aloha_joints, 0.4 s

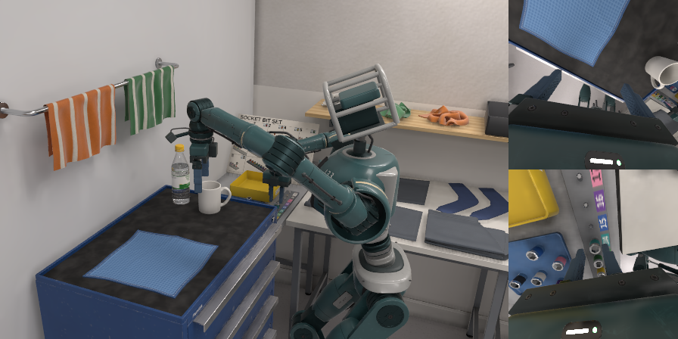R joints 105 102 -118 124 -100 81 131, 285 -433 58, 0 0 -100, -96 29 0, 32. L joints 136 24 -117 72 -50 98 -139, 493 156 385, 0 0 -100, 0 -100 0, 110. Torso joints 361. Base. Camera 254 1513 973, 6 -93 -37, -100 -7 2
[2.367, 0.415, -2.047, 1.257, -0.865, 1.711, -2.427, 1.00, 1.839, 1.783, -2.055, 2.172, -1.741, 1.417, 2.284, 0.29, 0.361, 0.000, 0.000, 0.000]

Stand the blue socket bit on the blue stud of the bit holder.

[2.368, 0.416, -2.047, 1.258, -0.866, 1.711, -2.427, 1.00, 1.844, 1.626, -1.989, 1.973, -1.639, 1.441, 2.220, 0.29, 0.361, 0.000, 0.000, 0.000]
